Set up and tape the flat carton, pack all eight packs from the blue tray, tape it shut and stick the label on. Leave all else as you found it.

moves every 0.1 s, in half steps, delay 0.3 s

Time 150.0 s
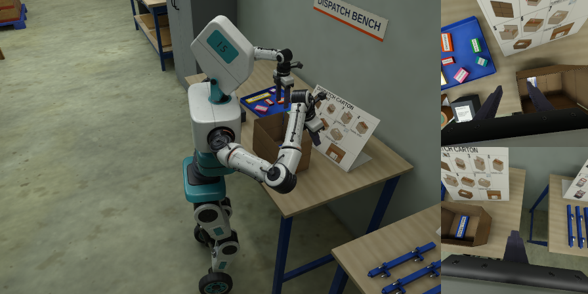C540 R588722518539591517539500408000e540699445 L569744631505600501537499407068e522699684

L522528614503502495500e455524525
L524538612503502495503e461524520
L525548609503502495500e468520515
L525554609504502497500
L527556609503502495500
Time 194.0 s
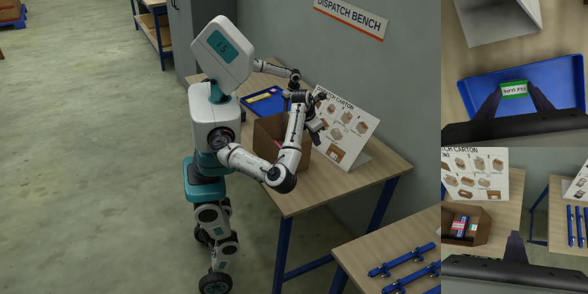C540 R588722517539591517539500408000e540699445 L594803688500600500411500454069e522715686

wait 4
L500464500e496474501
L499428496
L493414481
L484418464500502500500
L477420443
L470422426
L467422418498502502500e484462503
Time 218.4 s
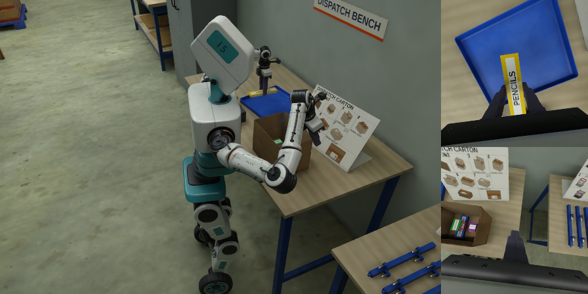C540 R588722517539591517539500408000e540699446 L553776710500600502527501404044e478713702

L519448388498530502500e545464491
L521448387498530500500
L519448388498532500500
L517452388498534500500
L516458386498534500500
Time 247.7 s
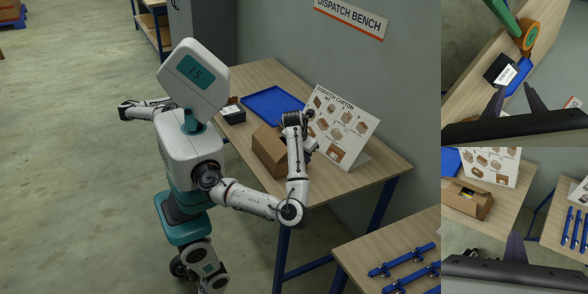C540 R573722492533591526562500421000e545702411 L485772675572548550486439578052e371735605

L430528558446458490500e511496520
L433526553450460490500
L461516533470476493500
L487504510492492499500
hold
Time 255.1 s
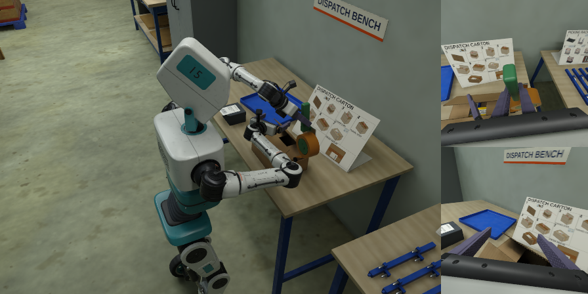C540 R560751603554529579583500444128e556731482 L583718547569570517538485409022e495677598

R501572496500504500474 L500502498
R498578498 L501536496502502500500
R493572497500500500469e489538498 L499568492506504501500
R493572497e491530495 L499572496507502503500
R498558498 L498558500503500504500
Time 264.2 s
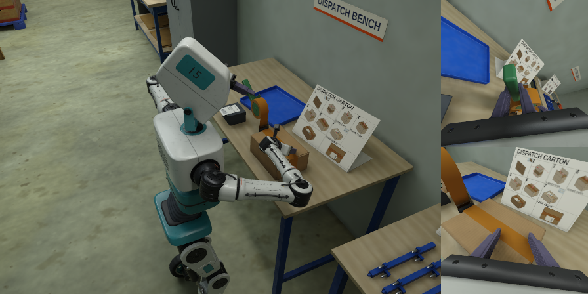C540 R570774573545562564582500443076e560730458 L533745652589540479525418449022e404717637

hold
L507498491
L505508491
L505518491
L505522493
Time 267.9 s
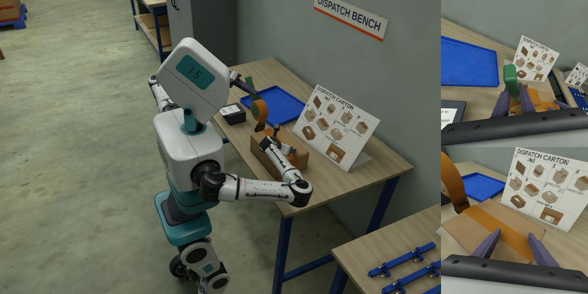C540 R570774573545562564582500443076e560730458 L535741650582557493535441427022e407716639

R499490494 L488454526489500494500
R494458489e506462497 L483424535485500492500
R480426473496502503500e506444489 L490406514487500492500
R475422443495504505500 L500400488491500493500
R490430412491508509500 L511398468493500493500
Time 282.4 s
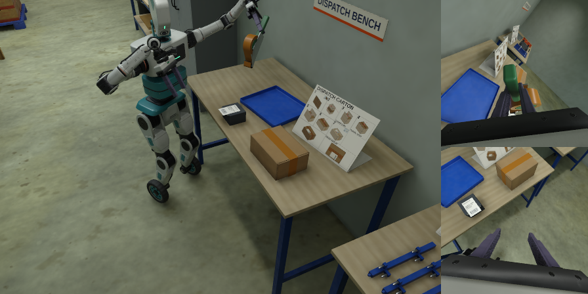C540 R437723628539591484462500408076e352701614 L550688731526549417457429444022e497705830

hold
hold
hold
L482546527509500517500
L468594552521498533500
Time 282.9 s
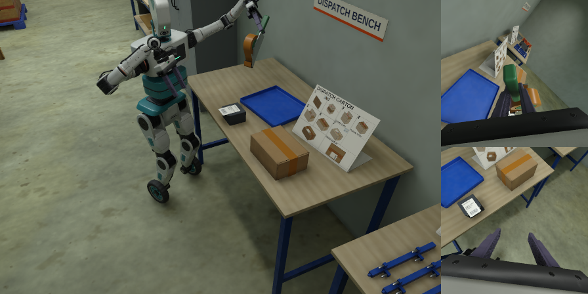C540 R437722628539591484462500408076e352701614 L549687731527549417457429444022e498705830

L463610563524498539500
L459608563525498541500
L459608563525498541500
L459608563526498538500
L459606563526498538500
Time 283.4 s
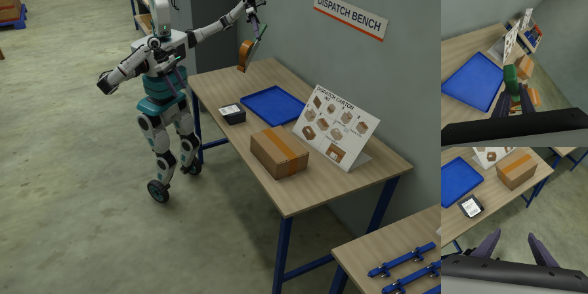C540 R437722628539591484462500408076e352701614 L544704740517564425471431434022e495709834

L459604561524498539500
L457602561525498541500
L457602563527498540500
L459600563526498538500
L459600561524498539500
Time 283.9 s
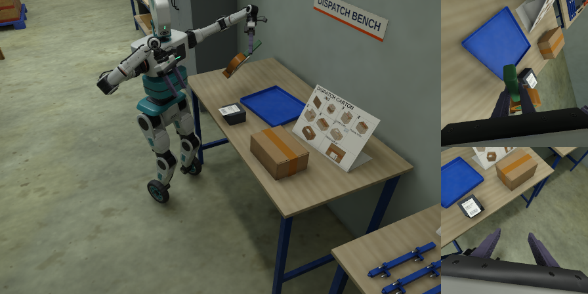C540 R437722628539591484462500408076e352701614 L533734757491582444495443418022e490713840

L459598561524498539500
L459598563527498540500
L459596563527498540500
L459594561524498539500
L462592555524500535500
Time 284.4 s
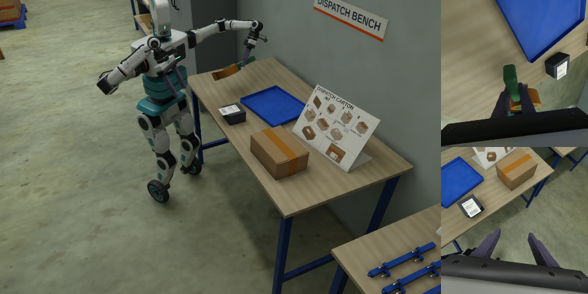C540 R437722628539591484462500408076e352701614 L522763774461585465514468406022e488716842

Re500502500 L467588548521500529500e526510474
L480576527511500519500
L495562509503500508500
L499546504
L498530500502500500532
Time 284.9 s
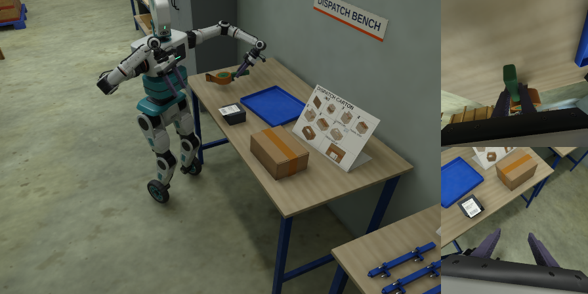C540 R437722628539591484462500408076e352701614 L511790790434573484521497402022e493719837

L498514498
hold
hold
hold
hold
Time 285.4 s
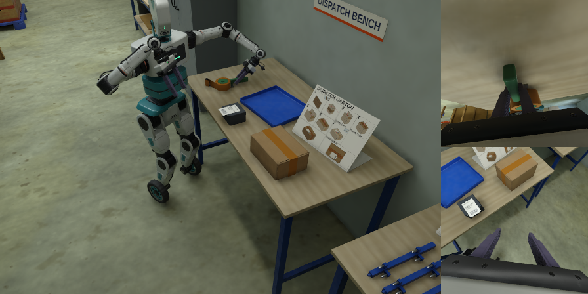C540 R437722628539591484462500408076e352701613 L510801792432572486521500402022e496721834

hold
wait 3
L498498502
hold
hold
hold
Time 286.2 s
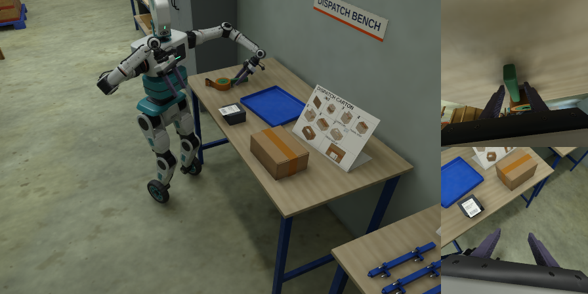C540 R437722628539591484462500408076e352701613 L510801792432572485521500402054e496721834

R527540530524504484493 L525474506
R556578562550510468485 L550446510
R564590571559512464500 L553436504499502496500
R564586571559512462478 L541436491496508490500
R562584573559510462500 L519430465493520479500
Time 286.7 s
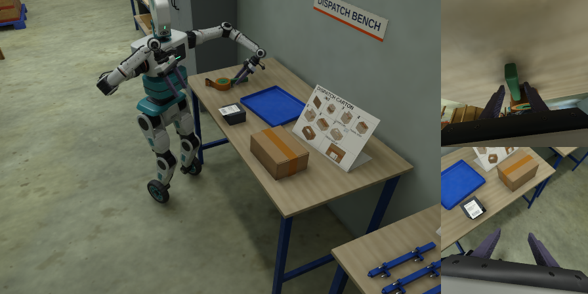C540 R440726631543590490461509408076e350704613 L512799793432572485521500402054e496721833

R562582571559510462493 L498424436488530465500
R561580567559512462500 L490420423485534458500
R559574564557512463492e497542505 L488424423484534460500
R544556548544508471500 L490442439487526470500
R529538532529506479500 L493462459491518481500
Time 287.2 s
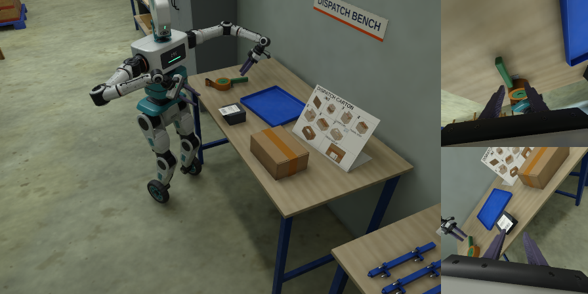C540 R457750650571565528465567434047e337719615 L520780786443582490506492401054e496717834

R522532527524506484500 L495470466494514485500
R522530525524506486500 L497468466494512485500
R522530523522504486493 L497468466494514485500
R522532523522504486500e506592527 L495470468494514485500
R522532521522506486500 L495470468494514485500
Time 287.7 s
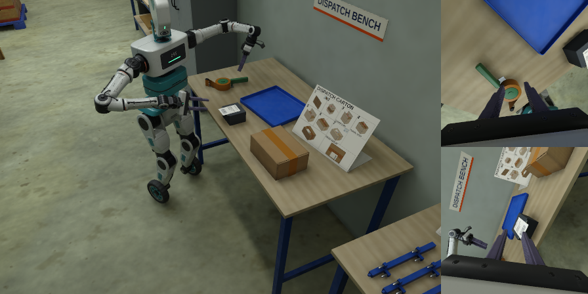C540 R469764662586532540481593467039e339730616 L518765770466594491480484403054e495714835

R522528521520506485500 L495468468494514485500
R522530521520504487500 L495468468494512485500
R522530521522504486500 L495468468494512485500
R514522514517504489500 L495454454490520477500e510480484
R505510505 L491432431486530466500e517468469
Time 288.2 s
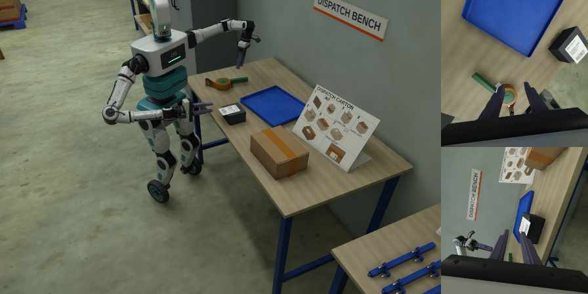C540 R475772669590511541493599488032e341756626 L517756761480597489464483408054e497712832

L489418415486534460500e522462460
L488414411485534458500
L488414411483536458500
L486414413483536458500
R500500500 L490436435487526470500
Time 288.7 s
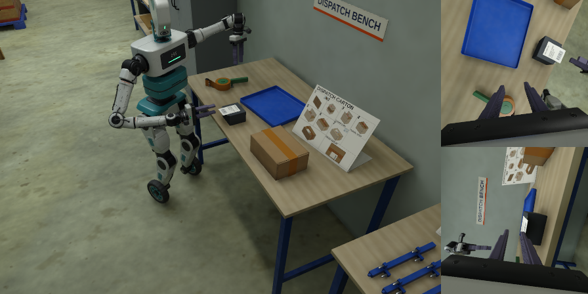C540 R478777671592500540500600500032e341772639 L515740745503598481441487421054e501706825

L495472470494512487500
hold
hold
hold
hold
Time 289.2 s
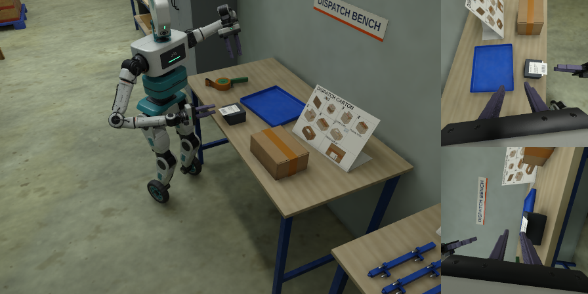C540 R478777671592500540500600500032e341772639 L512722727526591467420501439054e505697814

R507522503
R515542504
R523542506
R528530512
R530516513
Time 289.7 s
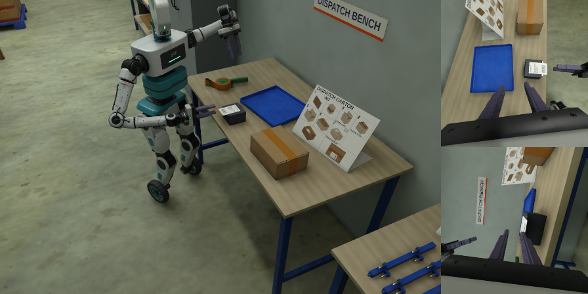C540 R479779672592500540500600500032e342773640 L512722727526591466420500439054e505697815

R530506513
R528502512
R524502512
R515500506
hold
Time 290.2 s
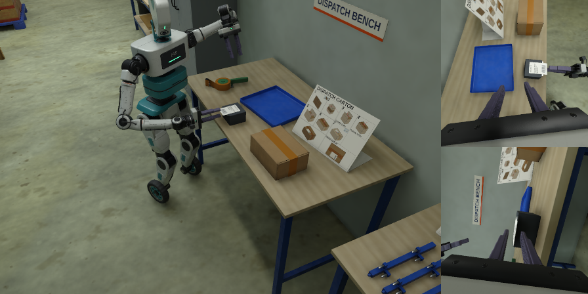C540 R486785674592500540500600500032e350779645 L512722727526591467420500439054e505697815

hold
R500500500500500500468
hold
hold
hold
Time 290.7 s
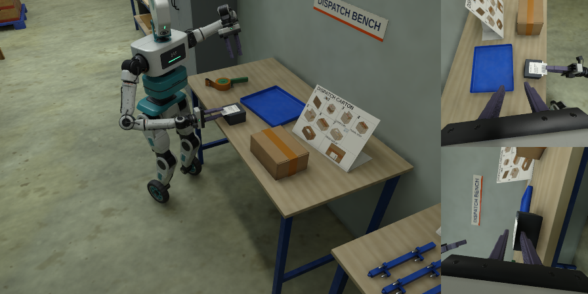C540 R490786676592500540500600500032e353780644 L512722727526591467420500439054e505697815

hold
hold
hold
hold
R496482499
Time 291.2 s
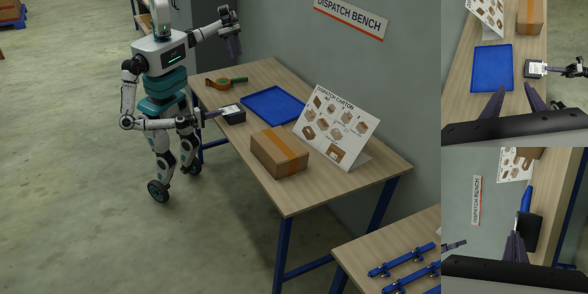C540 R490786676592500540500600500000e353780644 L512722727526591467420500439054e505697815

R491462497
R485442492
R482426489e490440435
R475412482
R467402473
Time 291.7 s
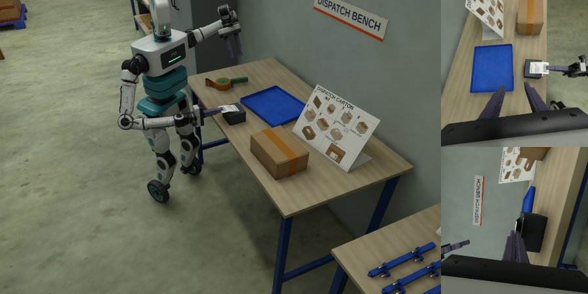C540 R489780676592500540500600500000e352777641 L512722727526591466420500439054e505697815

R465396469
R464394467
R464394465
R462392466
R462392466
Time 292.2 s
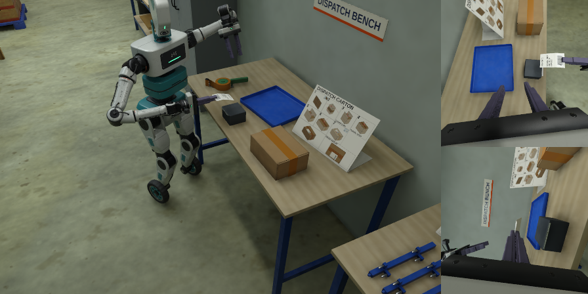C540 R480754669592500539500600500000e347755623 L512722727526591466420500439054e505697815

R464392465
R464394465
R464394465
R464392465
R466394465
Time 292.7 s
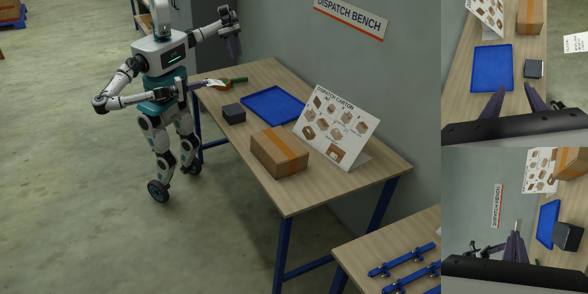C540 R470724659592500540500600500000e335731618 L512722727526591466420500439054e505697815

R471404470
R478414479
R493432491
R509454505
R525476518
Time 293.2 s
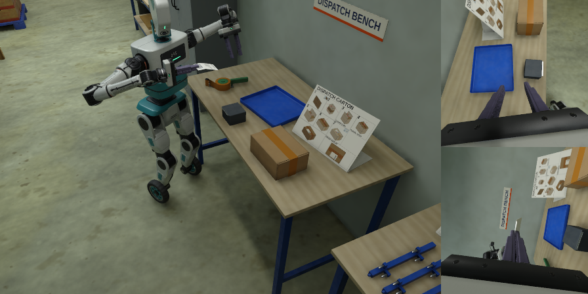C540 R460696650592501540500600500000e327720620 L512722727526591466420500439054e505697815

R537496531
R552518546
R564534557
R564540557e560486482
R559542555e561484486
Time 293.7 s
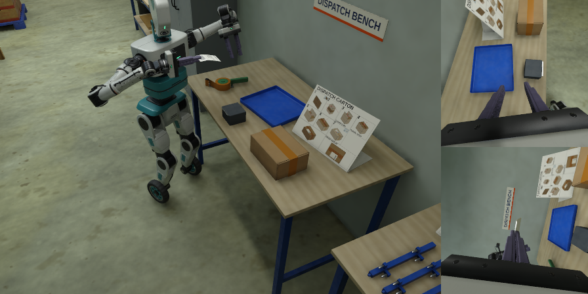C540 R466688654592500540500600500000e335720616 L512722727526591467420500439054e505697815

R555542556500500500500e571504489 Le500502500
R559544555e586540492
R561544553e591562500
R540526534
R514508510
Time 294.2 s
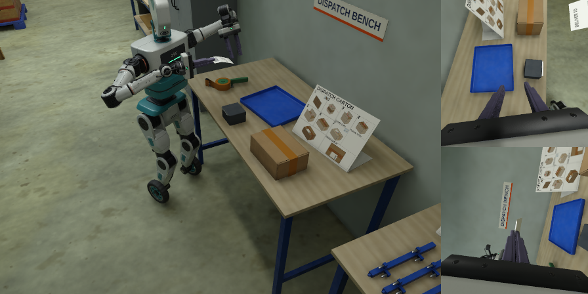C540 R483700670591500540500600499000e353719612 L512722727526591467420500439054e505697815

hold
hold
R500500500
B495500500
B485500500
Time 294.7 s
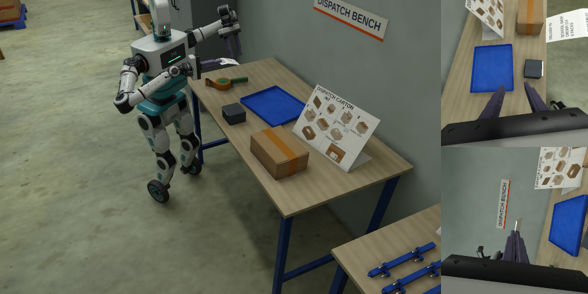C540 R490704676592500540500600500000e367728612 L512722727526591467420500439054e505697815

B472500500
B461500500
B452500500
B445500500
B439500500
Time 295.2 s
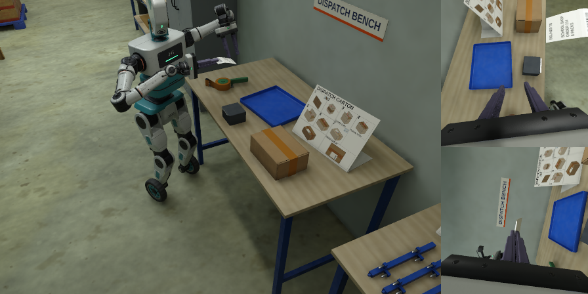C540 R483705681592500540500600500000e362727616 L506722732526591467420500439054e500697818

L498498502 B437500500
B437500501
B440500501
B446500500
B453500500
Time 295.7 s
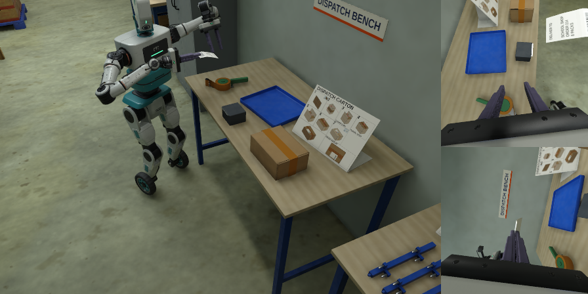C540 R457704701592500540500600500000e337727635 L479722752526591466420500439054e475697837

B462500500
B472500500
B484500500
B496500499
B507500495
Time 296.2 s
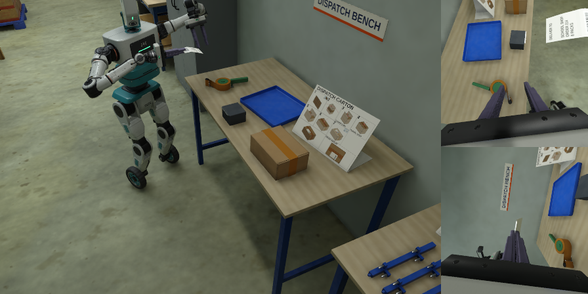C540 R436704718592500540500600500000e315728652 L458722769526590466421500439054e452697855

B515500488
B522500480
B528499473
B535499467
L501500496 B542498462
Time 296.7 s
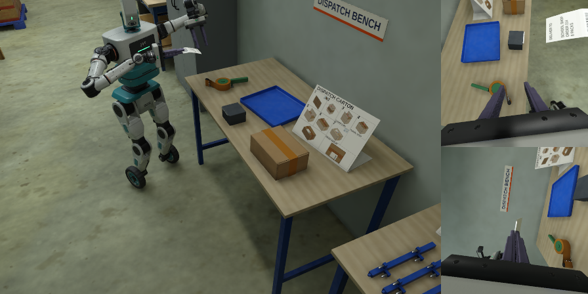C540 R436704714593500538500600500000e311728653 L459722764525591466419500441054e453697854

B549498456
R499502496 B554498451
B558497447
L498500498 B562496443
B565496440
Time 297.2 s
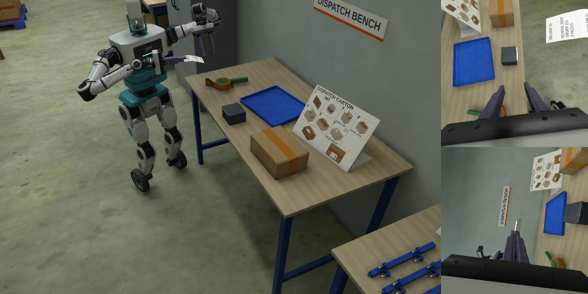C540 R441704685597500524500600500000e309728644 L472722731520591463411500454054e477697823

B568496438
B569496437
B569496437
B569496437
B568496438
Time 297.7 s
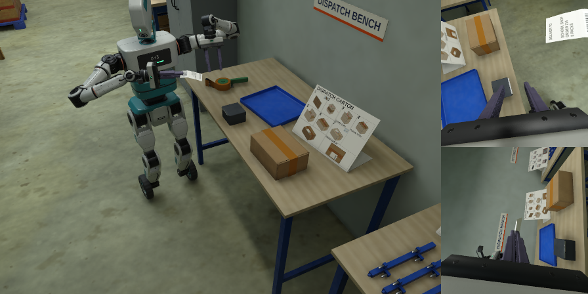C540 R441704638600500501500600500000e303727628 L481722676511591459403500475054e506697766

B565497440
L500500500 B562497443
B559497447
B554497451
B548498455
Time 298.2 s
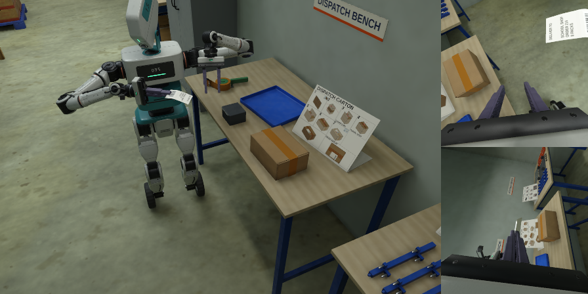C540 R429705590597500477500600500000e293727614 L478722618501591458400500499054e523697699

B542499461
B536499467
R502498502 B529499474
B522500480
L501498504 B514500487
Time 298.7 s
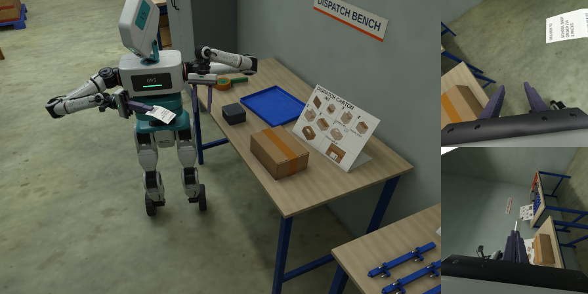C540 R414704558592500461500600500000e283727605 L466722577493591459401500516054e525697646

R503498504 B506500495
B503500502
B506500510
L502502500 B511500518
B516500525
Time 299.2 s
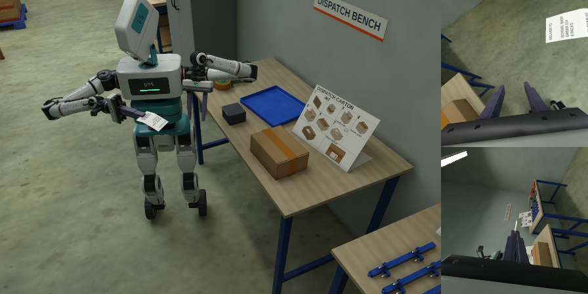C540 R408704548590500456500600500000e280727601 L461722565491591459402500521054e524697627

R502502498 B521501533
L502500500 B526501540
B530501547
L502500500 B534502553
R502500500 B537502559
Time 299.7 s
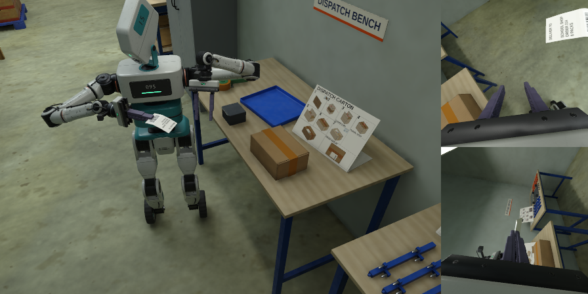C540 R420704543594500465500600500000e286728586 L472722564495591458401500512054e527697630

B540502564
B543503569
B546503573
L502502500500498500500 B547503576
R502500502 B549504579
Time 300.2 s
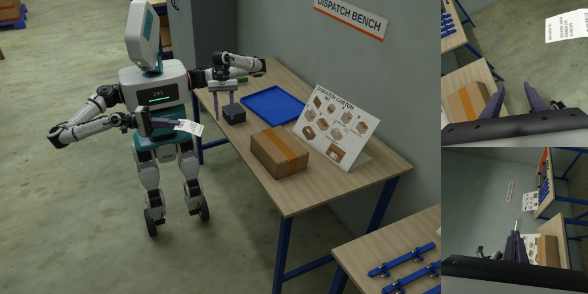C540 R451704531599500486500600500000e310728545 L497722563505591458401500490054e536697640

L500500502 B550504580
B550504581
B550504581
B550504580
B549503579
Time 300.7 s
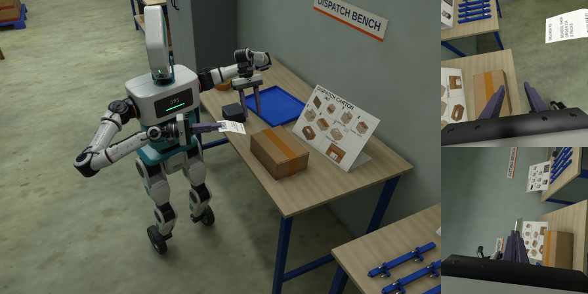C540 R496704528599500517500600500000e356728499 L529722572517591461408500460054e543697657

B548503577
B546503574
B544503570
B541503565
B538502560
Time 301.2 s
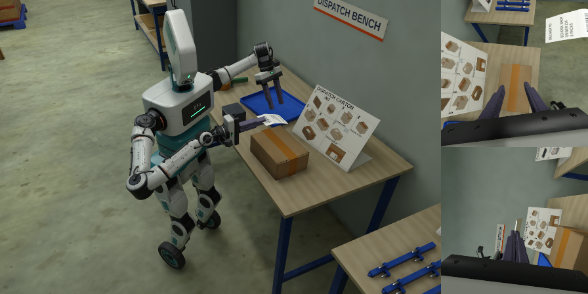C540 R539704538589500546500600500000e415728468 L558722590528591468425500434054e545697676

B534502555
R498500498 B530501549
L500500500 B526501542
B521501535
B517500527
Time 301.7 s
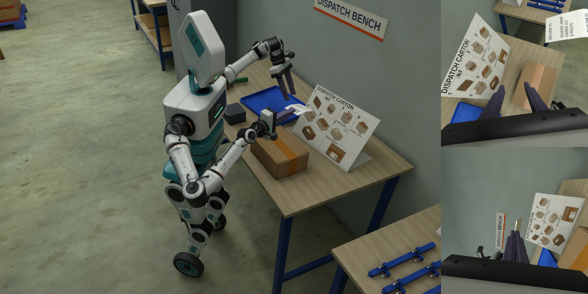C540 R570704555576500565500600500000e467728457 L576722610535591476442500418054e543697690

R498498498 B512500519
L498498498500502500500 B507500512
L497498496
hold
L500500498
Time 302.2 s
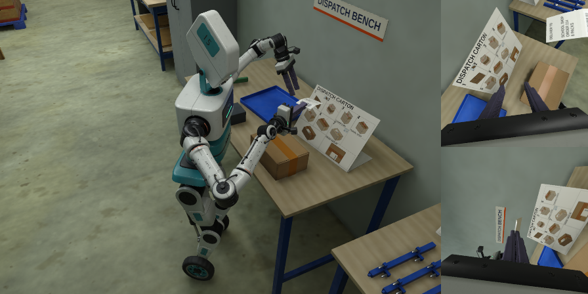C540 R582704564568500573500600500000e494728457 L582722620537591480452500412054e541697697

hold
hold
hold
hold
R493514505498492500500
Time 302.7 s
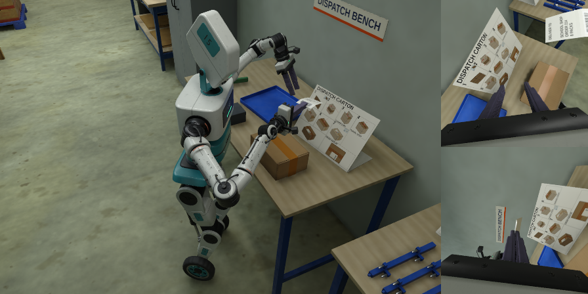C540 R582704565568500573500600500000e495728457 L582722620537591479451500413054e541697698

R487524508498484500500
R485526508498482500500e486464490
R490526504498486500500e491472493
R492526503498488500500e498498500
R491526506498486500500e500526502
R487526508498482500500e506550509
